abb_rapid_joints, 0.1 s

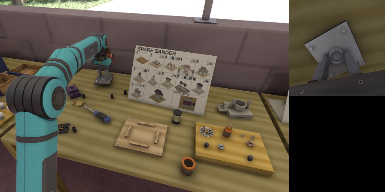R joints -20 27 70 0 83 12, 877 290 891, -1 0 -100, -13 99 0, 34. Camera 138 -316 1434, 73 32 -60, 41 -91 1
MoveAbsJ [-19.6,27.3,70.2,-0.1,82.5,12.0], vmax, fine, tool0;
g_MoveTo 34.4;

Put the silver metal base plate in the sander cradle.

MoveAbsJ [-17.2,21.9,75.5,-0.2,82.7,0.2], vmax, fine, tool0;
g_MoveTo 24.3;
